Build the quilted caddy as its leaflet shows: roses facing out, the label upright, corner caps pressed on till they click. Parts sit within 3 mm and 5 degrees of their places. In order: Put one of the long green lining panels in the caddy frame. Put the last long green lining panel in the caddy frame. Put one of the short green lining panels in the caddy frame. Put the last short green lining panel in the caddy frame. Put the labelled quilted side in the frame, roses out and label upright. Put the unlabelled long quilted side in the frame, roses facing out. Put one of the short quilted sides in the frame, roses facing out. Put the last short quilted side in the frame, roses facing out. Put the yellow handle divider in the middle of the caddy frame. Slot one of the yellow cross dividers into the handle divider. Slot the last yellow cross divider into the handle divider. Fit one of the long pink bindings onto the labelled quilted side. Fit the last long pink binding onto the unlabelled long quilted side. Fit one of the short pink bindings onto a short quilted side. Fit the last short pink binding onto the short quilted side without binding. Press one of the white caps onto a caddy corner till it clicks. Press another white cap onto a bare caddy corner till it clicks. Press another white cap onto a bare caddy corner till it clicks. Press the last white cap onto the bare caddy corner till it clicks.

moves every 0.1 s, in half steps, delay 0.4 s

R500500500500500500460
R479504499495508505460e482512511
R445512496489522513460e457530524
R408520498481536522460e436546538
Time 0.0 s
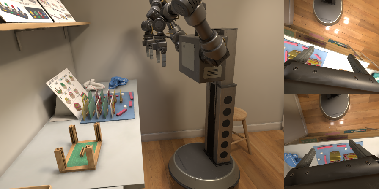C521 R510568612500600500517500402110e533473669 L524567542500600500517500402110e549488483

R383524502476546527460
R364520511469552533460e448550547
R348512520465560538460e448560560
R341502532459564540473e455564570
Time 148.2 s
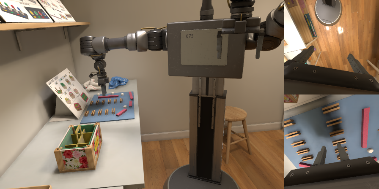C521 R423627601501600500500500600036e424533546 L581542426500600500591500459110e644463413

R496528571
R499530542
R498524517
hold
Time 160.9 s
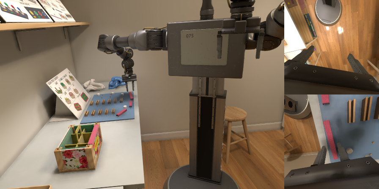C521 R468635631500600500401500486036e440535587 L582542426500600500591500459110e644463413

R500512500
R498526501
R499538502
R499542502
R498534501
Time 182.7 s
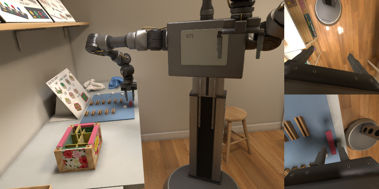C521 R470640588500600500600500501036e428533563 L581542426500600500591500459110e644463413

hold
hold
R500500500500500500464
hold
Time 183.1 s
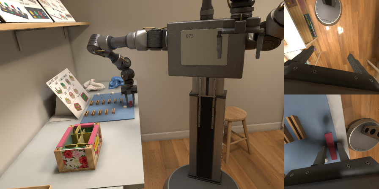C521 R470645588500600500600500501036e429534567 L582542426500600500591500459110e644463413

hold
hold
hold
hold
R500496500
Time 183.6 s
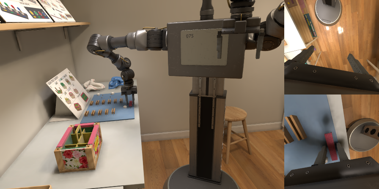C521 R469645588500600500600500501020e429534567 L582542426500600500591500459110e644463413

R499480496
R497462488
R484452463500496500500
R470452434500492500500
R456460406500484500500
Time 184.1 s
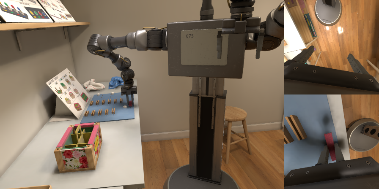C521 R469644588500600500600500501020e429533566 L581542426500600500591500459110e644463413

R451468395500476500500
R448472390500468500500
R450474391500466500500
R452474389500464500500
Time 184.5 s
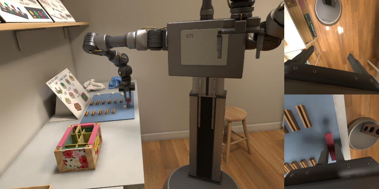C521 R464635577500600500600500506020e424529548 L582542426500600500591500459110e644463413

R454474388500462500500
R455472386500462500500
R457474387500464500500
R459474387498464501500
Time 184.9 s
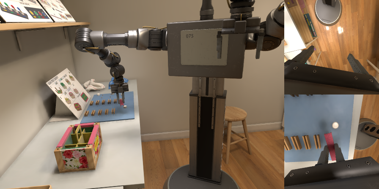C521 R454630556500600500596500528020e425521518 L581542426500600500591500459110e644463413

R463474386500462500500
R465472385500462500500
R469472382500462500500
R471474384498464501500
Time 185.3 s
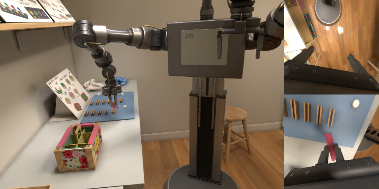C521 R446625534500600500586500551020e435512490 L581542426500600500591500459110e644463413

R473474383498464501500
R475474383500462500500
R477474382500462500500e574472451
R479474381500464500500
